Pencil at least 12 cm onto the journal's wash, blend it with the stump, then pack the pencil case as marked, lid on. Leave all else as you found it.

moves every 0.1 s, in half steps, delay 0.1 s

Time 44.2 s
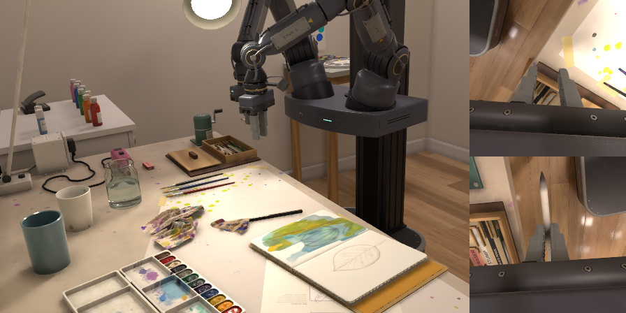C519 R505605634501600498590500544007e529487682 L511600578501600501443501418027e578505578

R472500419 L583494505499442502500
R441500435 L590494515500440500500
R419502444 L593494518500438500500
R414504441500500500500 L595496519500438500500
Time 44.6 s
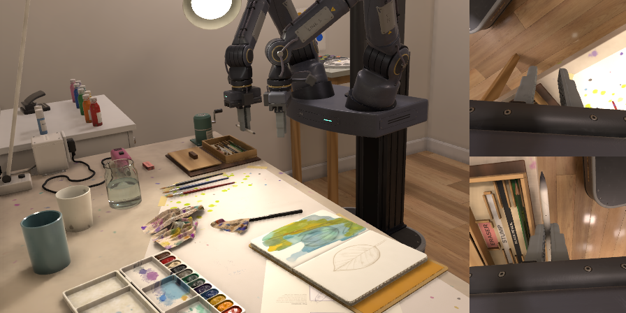C519 R497606618501600498590500544007e527494671 L528599579499600500482500402027e590496581

R429504434 L588496519501442498500
R454504440 L568496515501454498500
R474504457 L547496509500468497500
R489502477 L524498505
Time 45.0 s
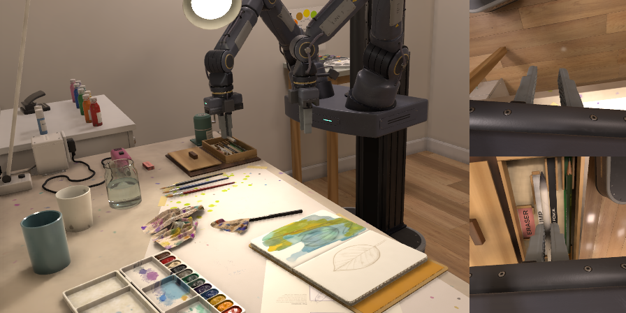C519 R484607606501600499590500544007e520505663 L544599582499600500519500402027e602488587

L508498503500496500500
hold
L500498503
hold
hold
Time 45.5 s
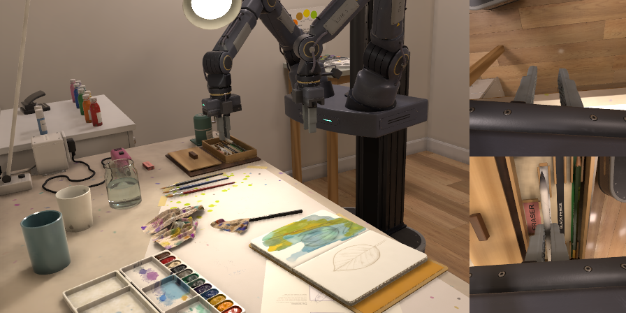C519 R483607604501600498590500544007e519507661 L546599582500600500523500403027e603487588

R500498503
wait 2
R500506503
R500516503500502500500
R502528504e485516497
R500534503e485518494
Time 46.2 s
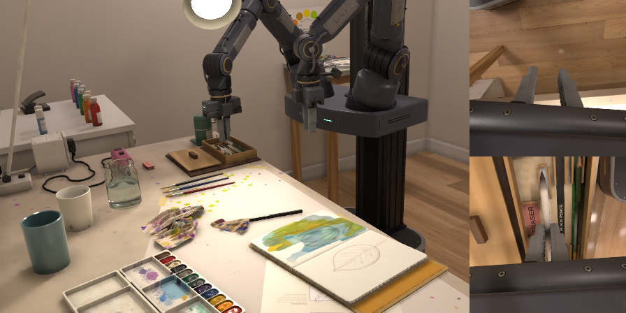C519 R483610604501600499590500543007e519508660 L546599582500600500523500403027e603487588

R500532503e489518492
R500524503e496514492
R500514503
R499508502498500499510
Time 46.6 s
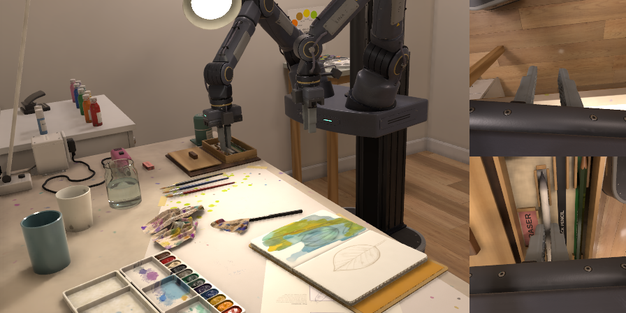C519 R483616604501600499590500543007e517511659 L546599582500600500523500403027e603487588

R500502500498500499505
R502500501
hold
hold
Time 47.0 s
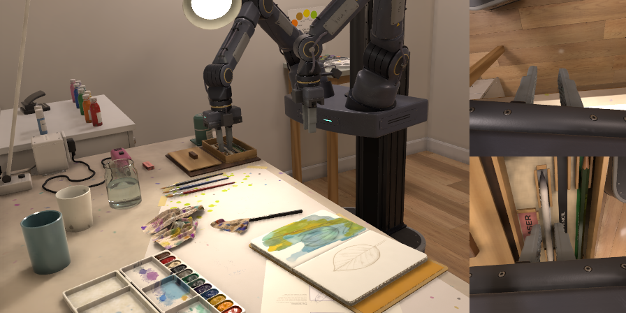C519 R483617604501600498590500543016e516512659 L546599582500600500523500403027e603487588

hold
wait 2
R500486503 L509500487500498500500
R499472502 L519502467
R500458500500492500500 L533504437500496500500
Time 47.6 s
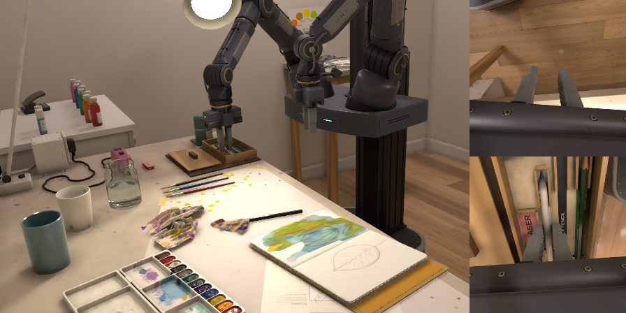C519 R483616604501600498590500543012e517511659 L546599581500600500523500403027e604487588

R500454497500482500540 L542506414500494500500
R496466492500462500540 L548506402500492500500
R494484488500448503540 L551508401498494499500
R492496487500438503540 L551508399498494499500
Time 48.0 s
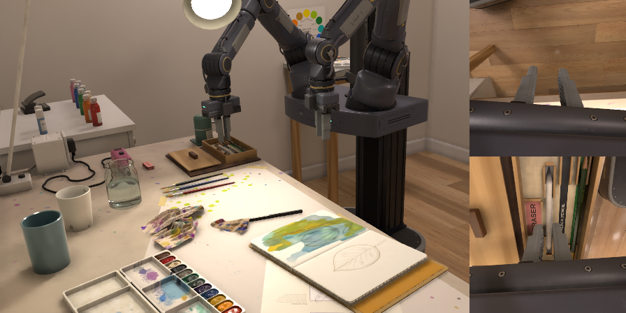C519 R483608603501600498584500555015e517508662 L554600565500600501527501404027e608488585

R492498487500436500540 L548508402500494500500
R491500489500434500529 L548506402500492500500
R492500487500434500500 L551506401498492499500e516528464
R492500487499434502500 L551506401497494500500
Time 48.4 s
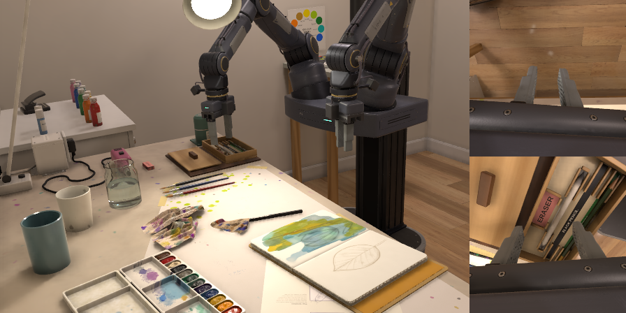C519 R481608600501600499551500586072e513512662 L564602544500600501531501405027e611492580

R492498487499436502500 L550506403499494502500
R492498487499436502500 L548506402500494500500
R491498486500436500500 L545506407498494499500
R492498487500434500500 L535504427498494499500
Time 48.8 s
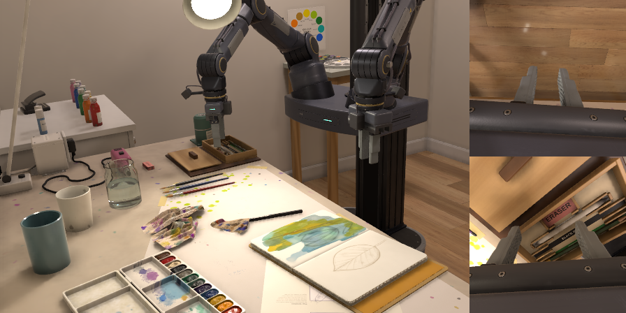C519 R479608597501600499507501600073e510515661 L575604523500600501536501407027e614499572

R492498487499436502500 L525502454
R492498487499436502500 L512500479
R492498487499440502500
R494500491502452501500
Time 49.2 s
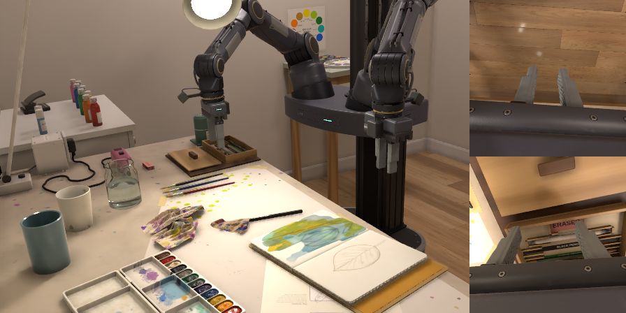C519 R477608593500600499461501592073e508520660 L580605511500600501538500408027e614504567

R496500495500468500500
R498498499500484500500
hold
hold
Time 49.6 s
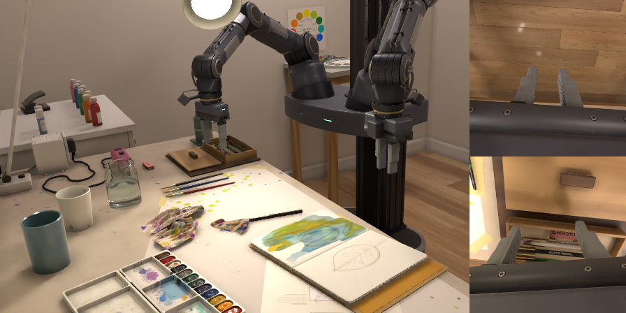C519 R476608591500600500439500579073e507523659 L580605511500600500538500408027e614504568

L502498501
B501500500
B508501496
B521502488
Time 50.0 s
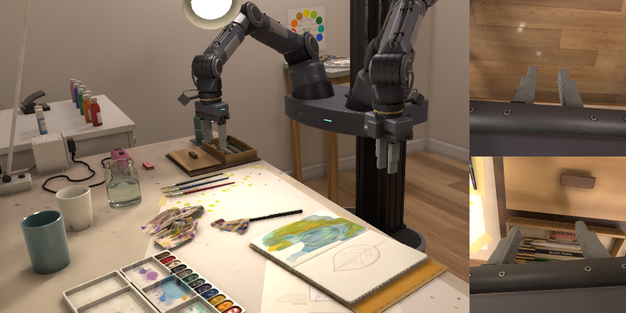C519 R476608591500600500439500579073e507523659 L580605511500600500538500408027e614504567

B537502480
B550503474
B558503470
B560503467
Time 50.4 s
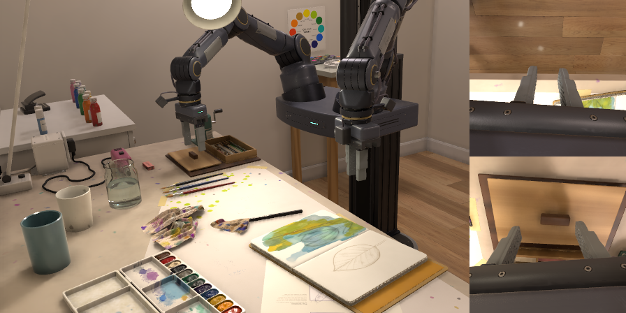C519 R458608589500600500444500583073e495523655 L556605502500600500533500405027e598504559

B559503468
B551503472
R506494505499498502500 B541503477
R505496504 B528502484
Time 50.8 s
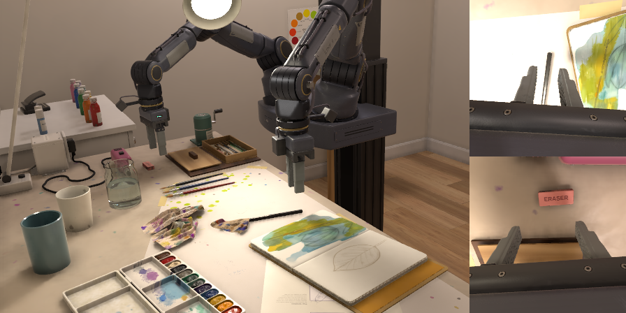C519 R431608588500600500451500587073e474523651 L522605493501600500524500403027e567504545

B513501493
hold
hold
L499498502
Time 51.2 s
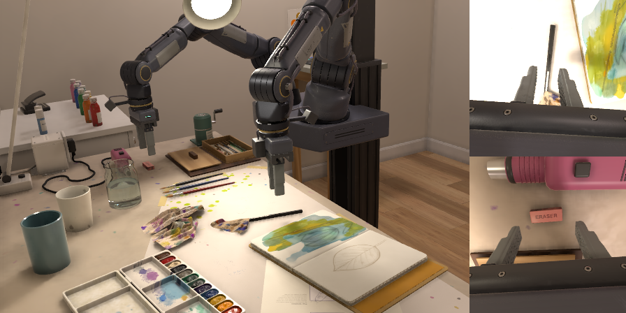C519 R426607588500600500452500588073e467522650 L515605492500600500522500403027e558503542

hold
hold
hold
hold
R500510500 L493508500
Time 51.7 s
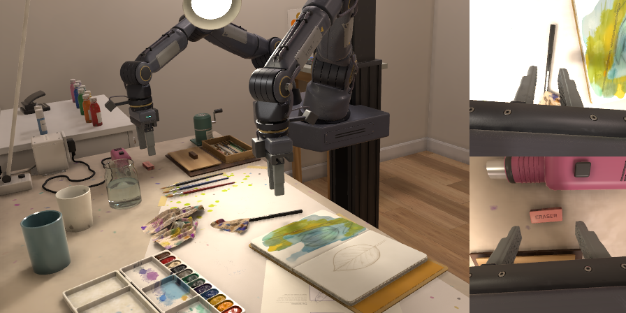C519 R426608588500600500452500588073e467522650 L515605492500600500522500403027e558504542

R498526499 L484522496
R497542498 L476538492
R497546498 L476548492
R498538499 L484550496
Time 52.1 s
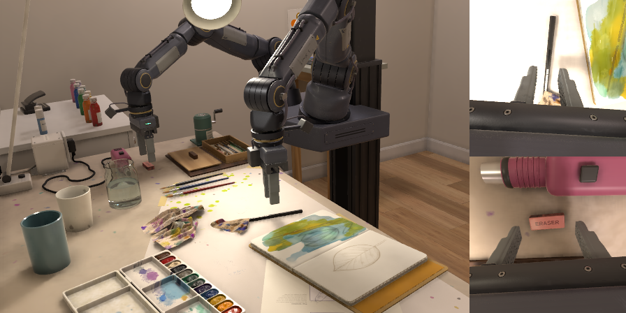C519 R425614588500600500452500588073e466525649 L511611490501600500522500403027e555507539

R500520500 L493542500
R500508503 L499528502
L500518503499500502500
hold
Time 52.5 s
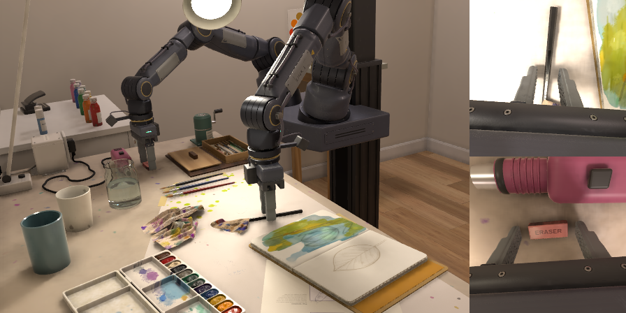C519 R425619587500600500452500588073e466529648 L509619490500600500522500402027e552513536

hold
hold
R502498501500500500473 L502498501500500500472
hold
hold
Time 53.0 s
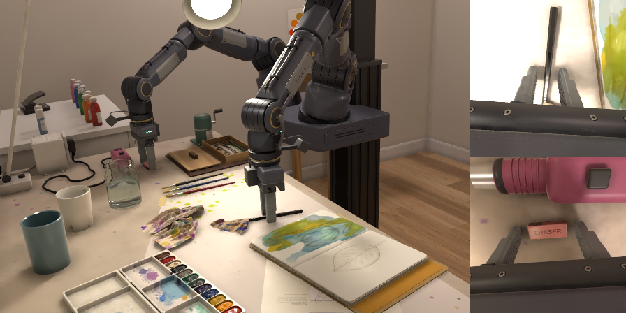C519 R425619587500600500452500588072e466529648 L509620490500600500522500402027e552513536

hold
hold
R500498503
hold
R500498503500500500495
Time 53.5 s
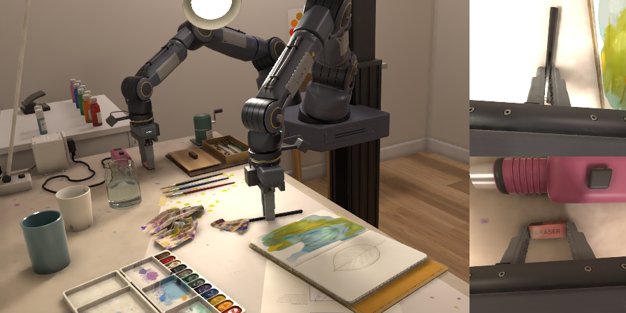C519 R425618587500600500452500588049e466529647 L509620490500600500522500402006e552513536

L500498503
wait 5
R500482503 L500490503503500490500
R502462504 L503480502505500479500
R504438508 L505464504508502461500
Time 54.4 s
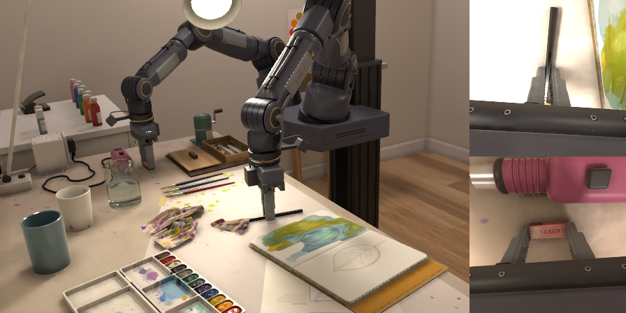C519 R425618587500600500452500588048e466529648 L509619490502600501522500403006e551514536

R507424517500504500500 L509452504511502451500
R516430543500510500500 L519444508509500453500
R525448572500514500500 L532442511508500464500
R533460595500518500500 L537434514504502481500
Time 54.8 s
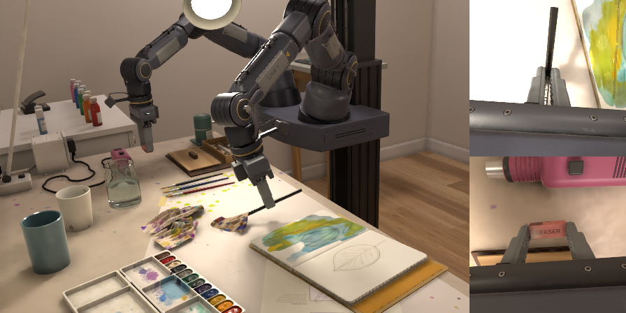C519 R427603593500600500456500590048e469513656 L512610490534594508522500402006e538517538

R536468607501522498500 L532432521502508497500
R538472611501522498500 L521448542503524507500
R536474607501522498500 L505470565506540509500
R536474607500522500500 L494486584509552511500
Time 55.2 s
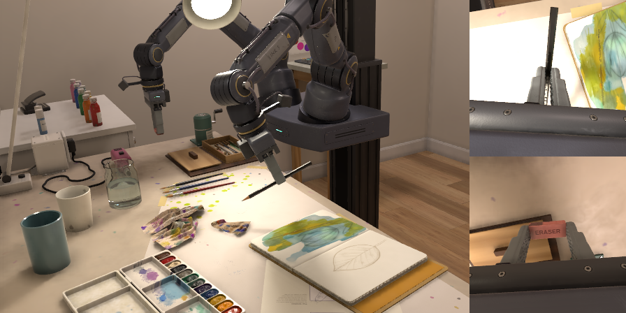C519 R433597611500600500468500595048e472501668 L517599495538592507514502401006e543509542

R538474608500522500500 L489496591511558513500
R538472608500522500500 L488500595511562513500
R536472607501522498500 L486500596509562511500
R535474606501522498500 L486500596511560513500
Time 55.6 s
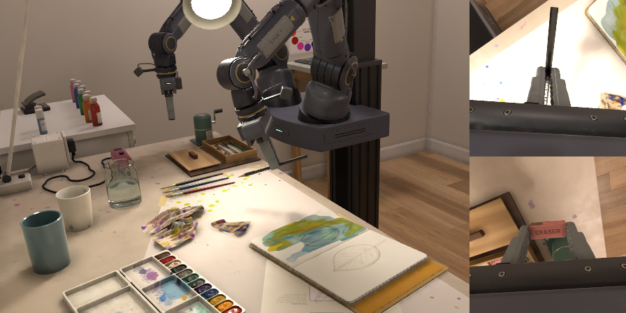C519 R441592634499600500484500599048e481489685 L516598513531595499473508404006e551497550

R536474607501522498500 L486500598512562511500
R538472608500522500500 L486500598512562511500
R537474603500520500500 L486500598511562513500
R527480579501516498500 L487500597511560513500
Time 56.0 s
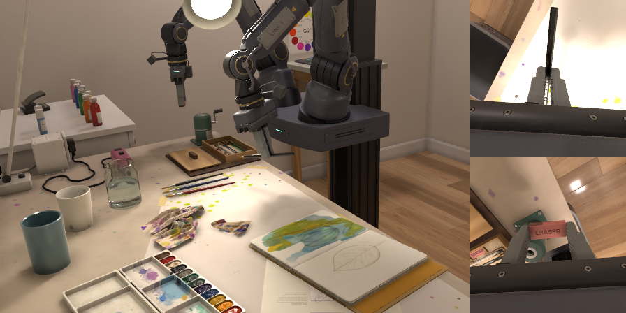C519 R448587656500600500500500600048e492481702 L512598533522597494434510426006e556490556

R519486556501512498500 L485500600511562513500
R510492527 L484502597511562513500
L487502597512562511500
L488500595512560511500
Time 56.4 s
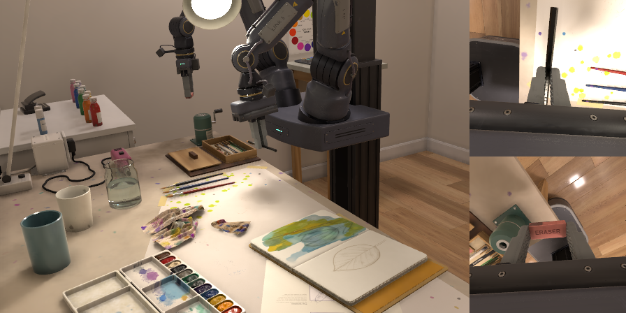C519 R453584668500600499508500600048e500479711 L509598553510599494407507463006e560487561

R500500500 L488498592512556511500e508498503
L491498575509544509500
L495500551505530506500
L499500526504516505500
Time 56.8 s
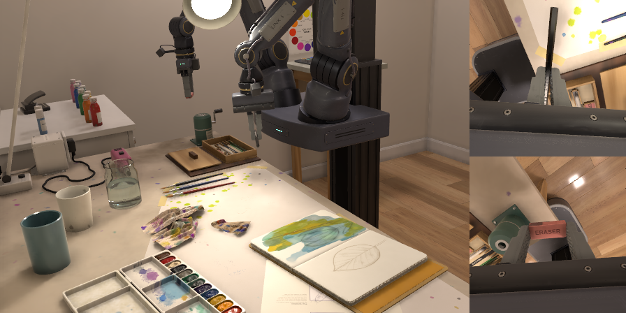C519 R452584668500600500508500600048e500479710 L507598571502600499400502502006e562486563

hold
hold
hold
hold
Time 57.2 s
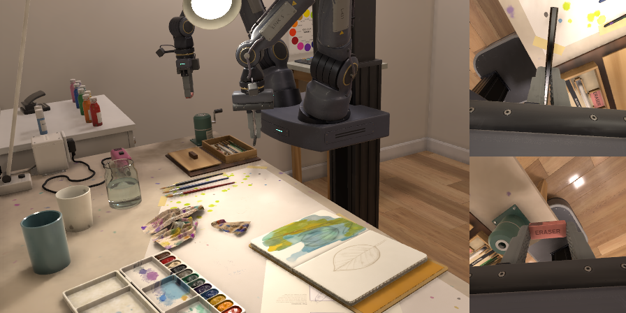C519 R452584668500600500508500600048e500479710 L506599574500600500400500509006e562486563

hold
L500500500
hold
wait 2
B498498503
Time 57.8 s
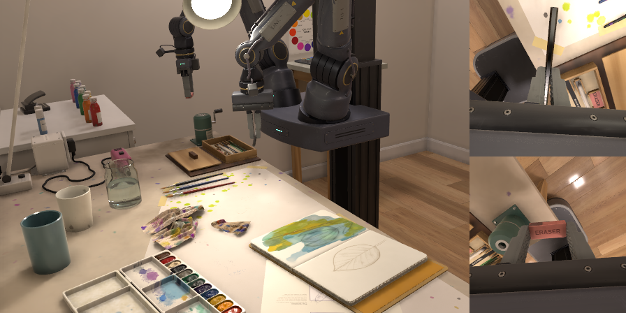C519 R452584668500600500508500600048e500479710 L506599574500600500400500509006e562486563

B494492513
B487484528
B481475543
B475467555
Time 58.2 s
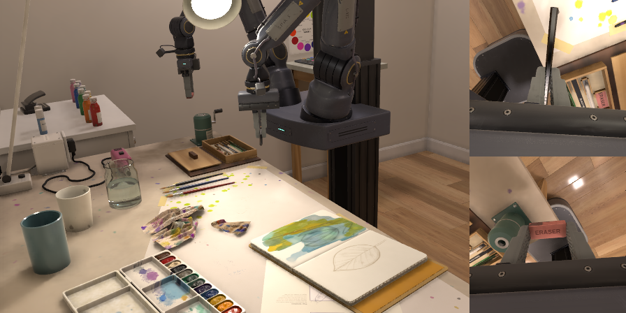C519 R453584667500600500503500600048e499479712 L512599576500600501400500503006e566486567

B471461565
B469456573
B468455575
L500500500 B468455576
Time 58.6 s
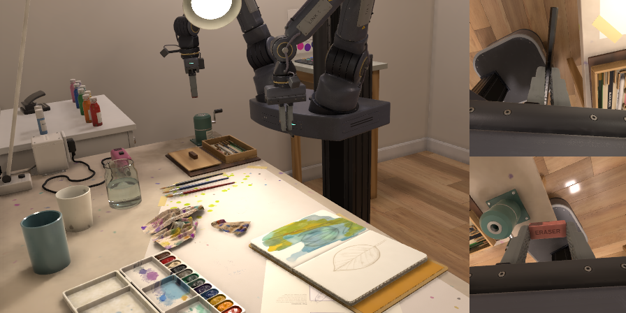C519 R457584667500600500484500599048e494479719 L532599589500600500401500484006e586486588

B469457573
B472461566
B475466557
B480474545
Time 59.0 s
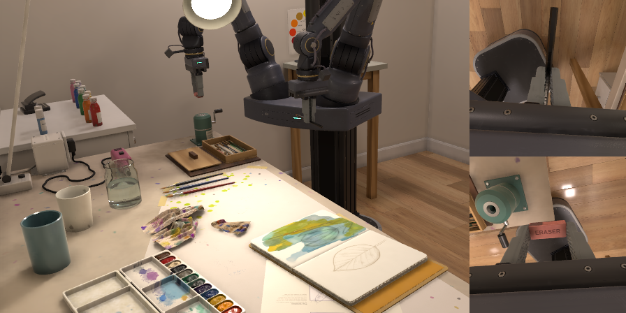C519 R461584667500600500464500593048e486479725 L550599606500600500407500464006e604486616

B486482531
B493491516
hold
hold
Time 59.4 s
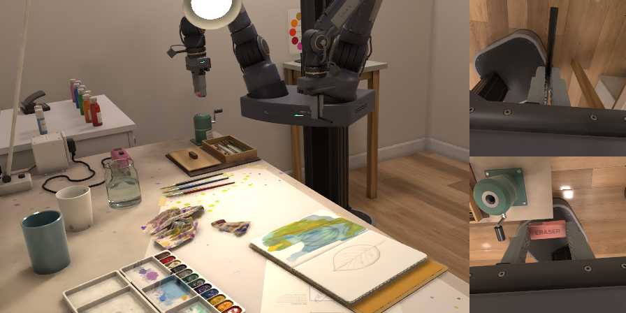C519 R462584667500600500457500590048e482479727 L556599613500600500410500457006e610486631

hold
hold
R488504496 L483500500
R472514487 L461504496
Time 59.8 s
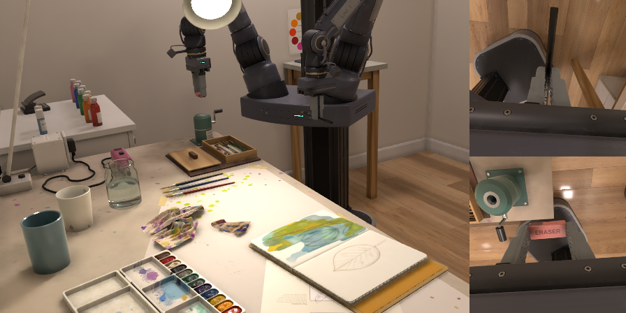C519 R462584666500600500457500590048e482479727 L556599613500600500410500457006e610486630

R447526474 L430508491
R430534464 L405512491
R420540457 L391514488
R422542454 L391512488
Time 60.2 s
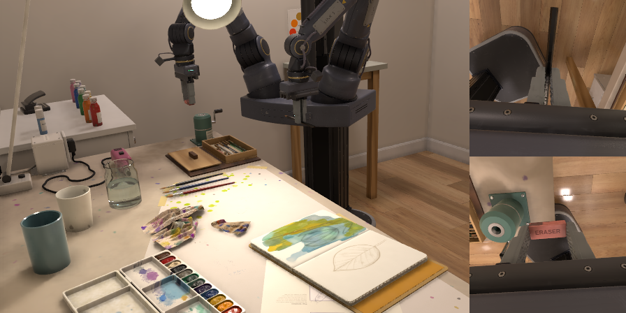C519 R450590660501600500457500590048e477482718 L540601611500600500409500458006e601490621

R425542446 L389512487
R432542437 L388512488
R439540431 L389514487
R445538433 L389512487
